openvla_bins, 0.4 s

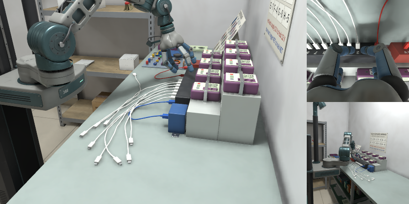R 112 -153 1174, 31 89 34, 82 -43 37, 88, tips 0 -24 158, 24 0 157, 0 83 158, -87 0 157. Base. Camera 1276, -1 -90 -44

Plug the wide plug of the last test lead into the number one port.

128 127 128 128 127 130 140 128 128 128 128 128 128 128 128 128 128 128 128 128 128 128
